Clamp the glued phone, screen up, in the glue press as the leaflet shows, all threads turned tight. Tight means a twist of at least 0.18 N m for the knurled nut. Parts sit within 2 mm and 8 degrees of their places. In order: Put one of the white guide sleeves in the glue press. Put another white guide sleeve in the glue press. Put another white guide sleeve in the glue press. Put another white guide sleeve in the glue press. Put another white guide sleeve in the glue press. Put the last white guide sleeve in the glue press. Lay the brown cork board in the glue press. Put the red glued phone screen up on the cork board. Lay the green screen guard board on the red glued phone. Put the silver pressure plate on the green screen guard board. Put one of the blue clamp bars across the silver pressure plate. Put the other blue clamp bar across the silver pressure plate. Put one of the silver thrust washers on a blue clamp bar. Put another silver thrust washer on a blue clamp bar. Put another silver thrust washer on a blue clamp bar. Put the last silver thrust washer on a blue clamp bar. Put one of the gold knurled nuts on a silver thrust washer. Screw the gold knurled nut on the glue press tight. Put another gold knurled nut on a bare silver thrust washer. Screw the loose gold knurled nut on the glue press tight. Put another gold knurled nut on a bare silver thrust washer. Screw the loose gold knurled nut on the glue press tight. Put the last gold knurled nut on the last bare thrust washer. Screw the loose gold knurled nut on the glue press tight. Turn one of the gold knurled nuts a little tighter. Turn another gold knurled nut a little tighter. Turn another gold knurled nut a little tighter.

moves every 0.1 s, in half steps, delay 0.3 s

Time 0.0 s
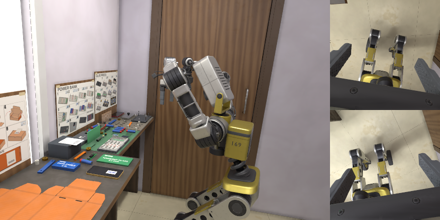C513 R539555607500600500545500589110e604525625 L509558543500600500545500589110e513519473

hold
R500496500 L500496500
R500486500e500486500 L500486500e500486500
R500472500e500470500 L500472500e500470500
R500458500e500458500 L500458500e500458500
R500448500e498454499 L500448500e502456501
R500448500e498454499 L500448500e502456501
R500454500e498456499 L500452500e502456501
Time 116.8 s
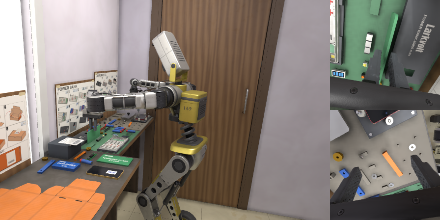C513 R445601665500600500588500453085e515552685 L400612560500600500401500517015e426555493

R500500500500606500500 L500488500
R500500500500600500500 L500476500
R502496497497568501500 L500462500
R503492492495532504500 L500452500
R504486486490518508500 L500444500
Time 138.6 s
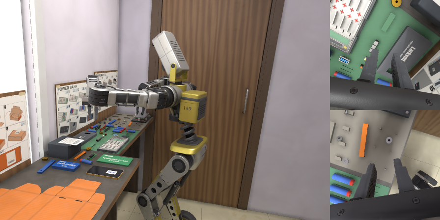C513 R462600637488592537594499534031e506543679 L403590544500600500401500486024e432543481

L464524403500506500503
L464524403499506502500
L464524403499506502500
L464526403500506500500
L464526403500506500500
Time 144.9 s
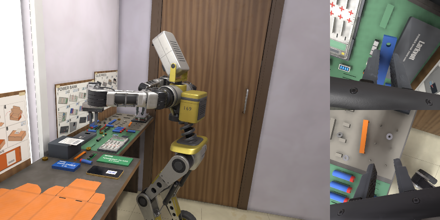C513 R462600636488592537594499534031e504542678 L403600552500600500400500501019e430546485

B500500498
B500500491
B500500480
B500500468
R501500503 L501500503 B500500457
B500500448
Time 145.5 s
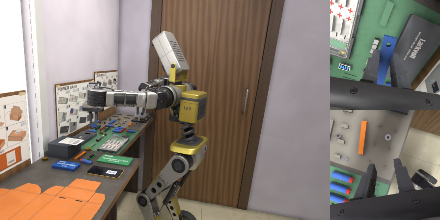C513 R463600637488592537595499532031e505542678 L403600554500600500400500503019e429546486

R502500501 L501500503 B500500440
B500500433
B500500428
R502500501500502500500 B500500423
B500500420
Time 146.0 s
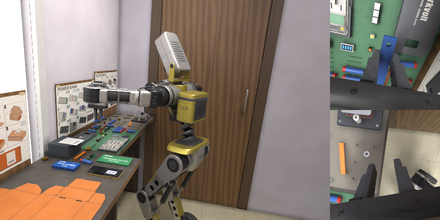C513 R478600649495592539599499515031e525542681 L403600578500600500402500521019e418546504

B500500419
B500500420
B500500421
B500500424
B500500429
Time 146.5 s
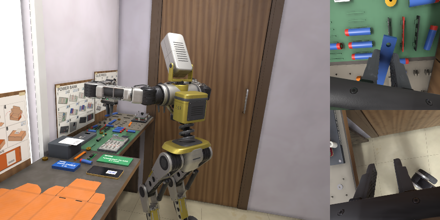C513 R505600661507592538599499485031e559542679 L413600615500600500412500548019e406546539

B500500436
B500500444
R498500499 B500500452
B500500461
B500500472
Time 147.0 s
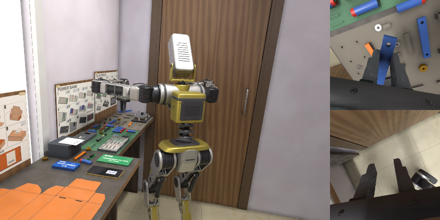C513 R532600665516592535591499460031e589543667 L431600644500600500428500569019e404546574

L498500499 B500500483
R497500501500498500500 L497500498 B502500493
B511500499
B525500501
B536500500
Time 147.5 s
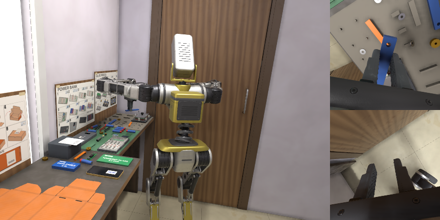C513 R543600664520592533586499450031e602543659 L441600655500600500436500577019e407546591

B536500499
B523500499
hold
hold
hold
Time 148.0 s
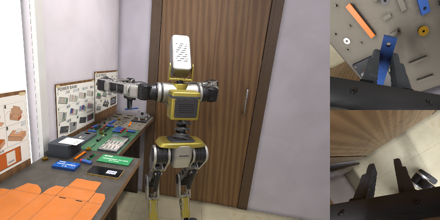C513 R539600678520592533587499450031e599543672 L437601669500600500436500577019e404546603

hold
hold
hold
L502502504500504500500
L506504509500510500500
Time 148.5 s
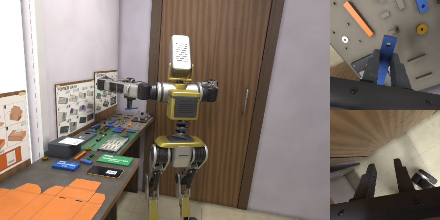C513 R539600678520592533587499450031e599543673 L437601669500600500436500577019e404546605

L513508516500520500500
L519512522500528500500
L523514530500532500500
L525514531500536500500
L524516533500538500500
L524516533500538500500
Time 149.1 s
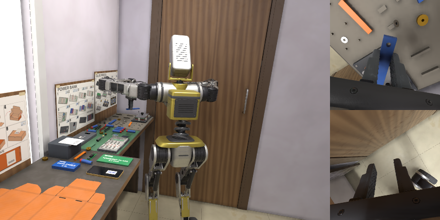C513 R539600678520592533587499450031e599543673 L440602672500600500447500585019e405547609

L524516533501538498500
L525514531503536499500
L525514531502536501500
L525516531500536500500
L523516530500536500500
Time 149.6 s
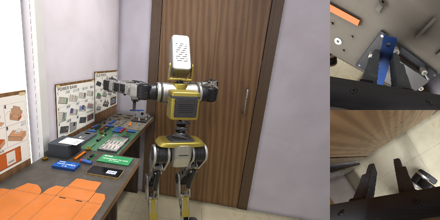C513 R539600678520592533587499450031e599543673 L446606681500600500479500598019e410549618

L521512526500532500500
L515508520500522500500
L508506513500514500500
L504504505
hold
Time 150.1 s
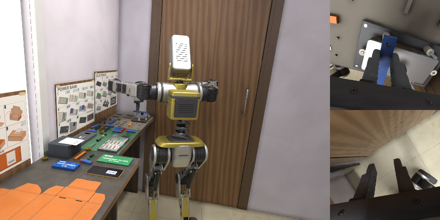C513 R539600678520592533587499450031e599543673 L452610689500600500511500599019e416551626

hold
hold
L499500494
L499502487499500497500
L501504484
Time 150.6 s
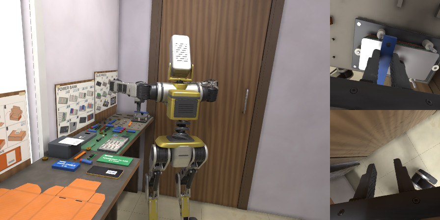C513 R539600678520592533587499450031e599543673 L454611690500600500517500598019e418551628

L500504486
L501504491
L499506497
L500506500
L500506500
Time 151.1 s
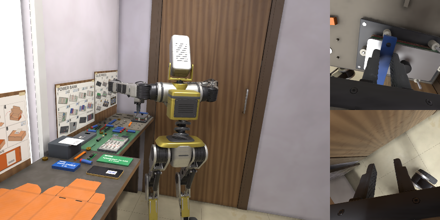C513 R539600678520592533587499450031e599543673 L454612687501600500518500598019e416552626

L500506500
L500508500
hold
hold
hold
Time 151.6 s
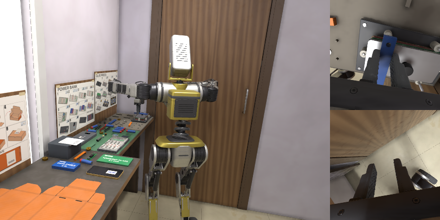C513 R539600678520592533587499450031e599543673 L454614687501600500517500598019e416552625

L503512499
L503520499501500503500
L503522499
L503516499
L502510501
hold
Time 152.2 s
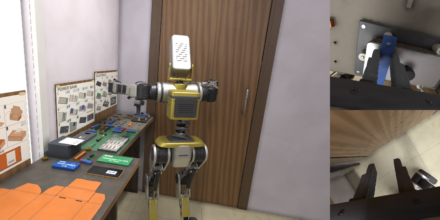C513 R539600678520592533587499450031e599543673 L453617687499600500517500598019e416553626

L500500500
L501500498
hold
L504500498
L504500501
hold
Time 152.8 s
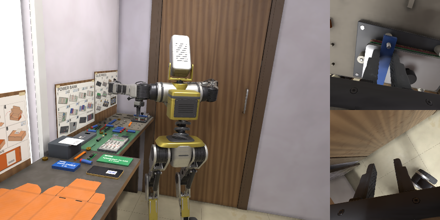C513 R539600678520592533587499450031e599543673 L453618687499600500517500598019e416554626

L503500502
hold
hold
L503500499
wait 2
L503500499500500500510
L503500499500500500507
hold
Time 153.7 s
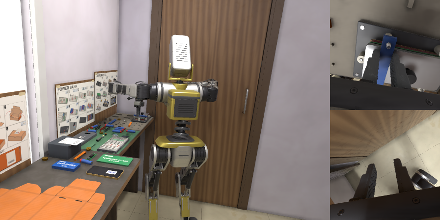C513 R539600678520592533587499450031e599543673 L453619687499600500518500598019e417554626

hold
L499492502
L499480502
L497464498e493478493
L490448493500496500500e489468491
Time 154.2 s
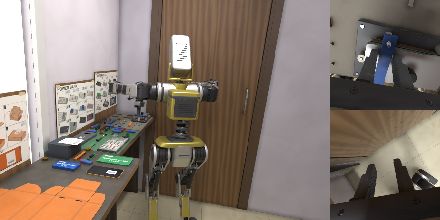C513 R539600678520592533587499450031e599543673 L454618687499600500518500598026e417554626

L482452488500486500500e485476483
L475474483500474500500
L468494479500466500500
L463500476500462500500
L462502474500462500500
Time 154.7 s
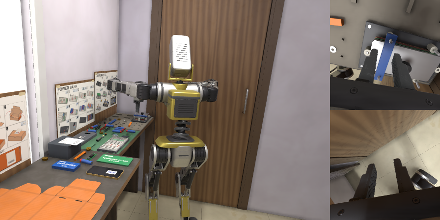C513 R540600678520592533587499450031e599543673 L451608685499600500511500599026e415549624

L462502474498464499500
L460502473498464499500
L460500473500462500500
L462500474500462500500
L462500474500462500500
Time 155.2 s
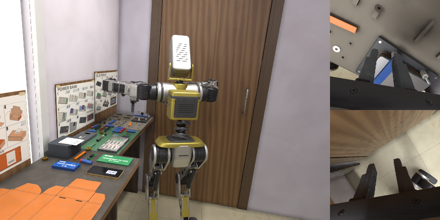C513 R539600678520592533587499450031e599543673 L441608679500600500477500597026e409549616

L462502474500462500500
L462502474500464500500
L462500474500464500503
L459500475500462500500
L459500475500462500500
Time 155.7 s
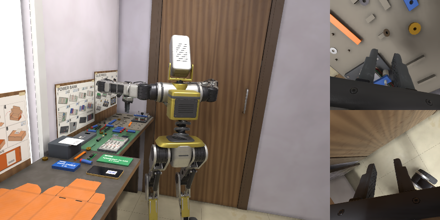C513 R539600678520592533587499450031e599543673 L431608672500600500445500583026e404550606

L462500474500462500500
L462500474499464502500
L462500474499464502500
L462500474500462500500
L462500474500462500500
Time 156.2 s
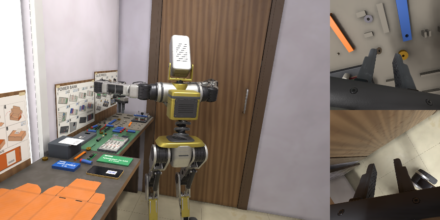C513 R539600678520592533587499450031e599543673 L421608665500600500420500559029e401550596

L462500474500464500500
L464500478500468500500
L471502483500474500500
L482502488500482500500
L490500493500490500500
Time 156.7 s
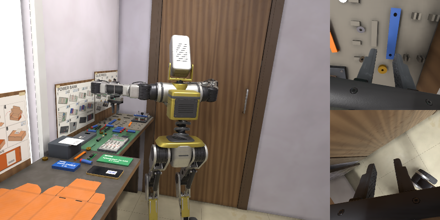C513 R539600678520592533587499450031e599543673 L410608658500600500404500529029e399550588

hold
L498500499
hold
hold
L502508501
L502520504497500501500
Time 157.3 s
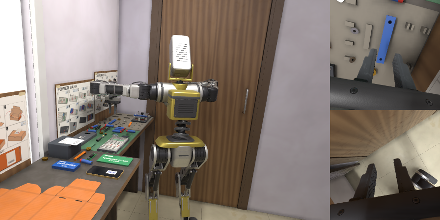C513 R539600678520592533587499450031e599543673 L407609656500600500402500518029e398550584

L501540506494500501500e502502523
L502556508492500502500e504506529
L502558508493500503500e504508529
L501556506494500501500
L501540503
L502528501
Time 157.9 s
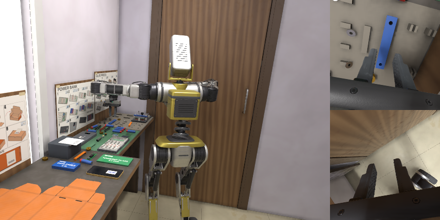C513 R539600678520592533587499450031e599542673 L407616657499600497402500518029e399551588

L500518500
L500516500
hold
hold
hold
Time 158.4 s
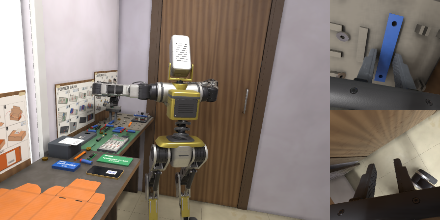C513 R539600678520592533587499450031e599543673 L407626658499600494402500518029e399553592

L500500500500500500482
hold
hold
hold
L500494500
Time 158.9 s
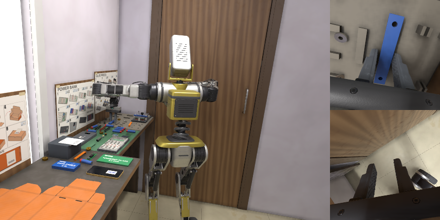C513 R539600678520592533587499450031e599543673 L407627658499600494402500518019e400554592

L500482500
L502458504
L507432507
L518424517500504500500
L533436527500510500500
L537458532500520500500
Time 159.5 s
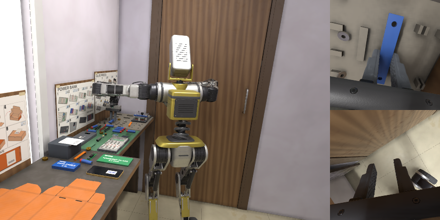C513 R539600678520592533587499450031e599543673 L408623658499600494402500518019e399553591

L531478526500528500500
L528490523501534498500
L531496526501538498500
L537498532501538498500
L543500536501538498500
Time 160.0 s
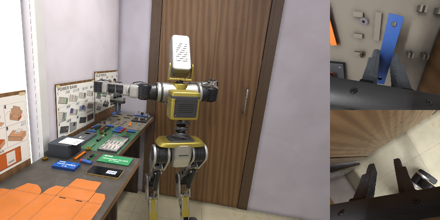C513 R540600678520592533587499450031e599543673 L415609664498600495405500531019e401550596

L548500539501538498500
L547500541501536498500e520496549
L547500541501536498500e523496549
L547500541501536498500e523498544
L548502539501538498500e527500547
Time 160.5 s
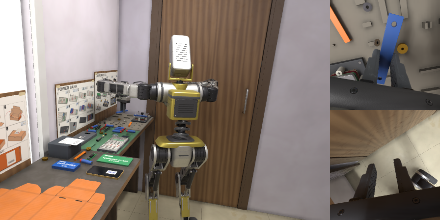C513 R539600678520592533587499450031e599543673 L425609673498600496421501562019e404550606

L548500539501538498500
L548500539501536498500
L548500539501536498500
L548500539501538498500
L548500539503538499500
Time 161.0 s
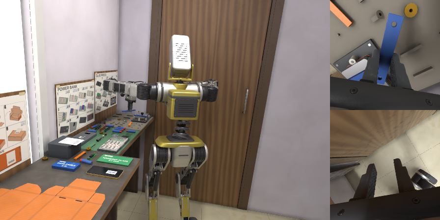C513 R539600678520592533587499450031e599542673 L438609683498600497447501585019e411549619

L547500541503536499500
L547500541501536498500
L549500542501536498500
L550500541501538498500
L545500537501536498500
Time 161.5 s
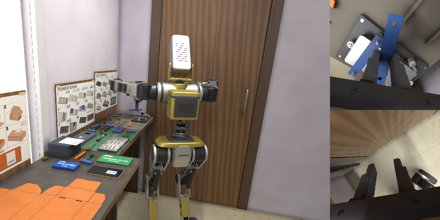C513 R539600678520592533587499450031e599542673 L450609694499600499479501598019e420550630

L538500530501532498500
L528504523501524498500
L519512515503514499500
L511514509
hold
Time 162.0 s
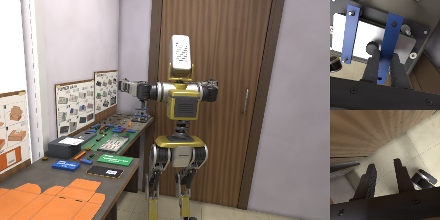C513 R539600678520592533587499450031e599542673 L462609704500600499511501599019e432551639

hold
hold
L501500503499500502500
L500502507498500506500
L501504513501502510500
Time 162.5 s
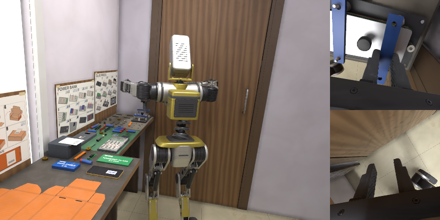C513 R539600678520592533587499450031e599542673 L465611707500600501518499598019e434552641

L502506516504502512500
L503506514502502511500
L501504510502500508500
L501502506
L501504503
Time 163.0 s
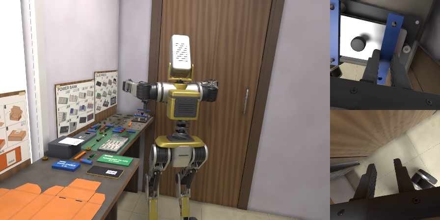C513 R539600678520592533587499450031e599542673 L465612709493600501518500598019e438552643

L500506500
L500508500
L500508500
L500508500
hold
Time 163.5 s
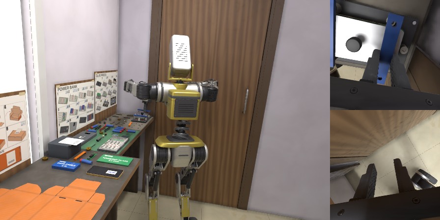C513 R539600678520592533587499450031e599542673 L465614710490600502518500598019e440552644

hold
hold
L500510500
L500520500501502503500
L500524500
L500520500
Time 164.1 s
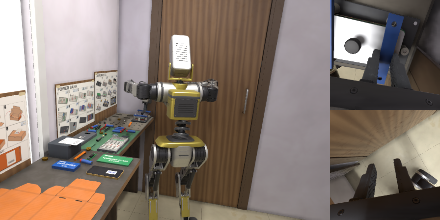C513 R539600678520592533587499450031e599542673 L465615710490600502518500598019e441553644

L499512502
hold
hold
L500506500
L501506498
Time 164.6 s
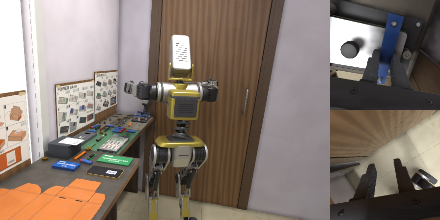C513 R539600678520592533587499450031e599542673 L465619710489599502519500598019e441554644

L503506499
hold
L503506502
hold
L501506503500500500500
hold
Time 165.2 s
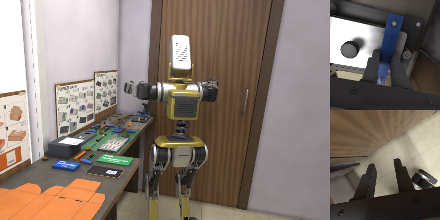C513 R539600678520592533587499450031e599543673 L465619710489599502519500598019e441554644

L502506501
hold
hold
L502504501
L502504501499502497500
L502504501501502496500
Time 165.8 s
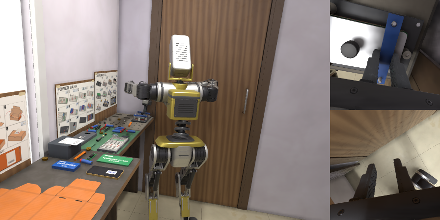C513 R539600678520592533587499450031e599542673 L465619710489599502519501598019e442554645

L500506500501500496500
hold
L498506499
hold
L501506498500502500500
L503506499500500500500
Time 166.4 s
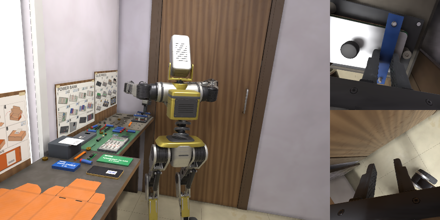C513 R539600678520592533587499450031e599542673 L465619710491600501519500598019e441555644

L504506501
L503508502
L502506504
L499506504
L498506503
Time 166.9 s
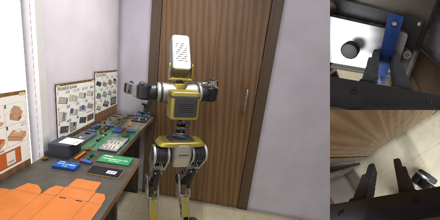C513 R539600678520592533587499450031e599542673 L465619710491600502519500598019e441555644

L497506501
L498506499500504500500
L500506500500502500500
L502504501
hold
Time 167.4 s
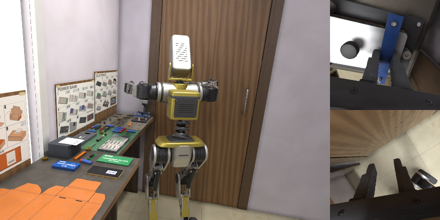C513 R540600678520592533587499450031e599542673 L465619710491600501518500598019e441555644

hold
hold
hold
hold
hold
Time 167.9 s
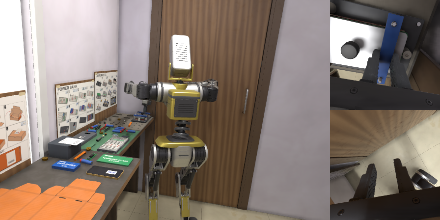C513 R539600678520592533587499450031e599542673 L465619710491600501519501598019e441555644

hold
L500506500
L501506498501498498500
L499506497
L501506498500502500500
L504508501500504500500
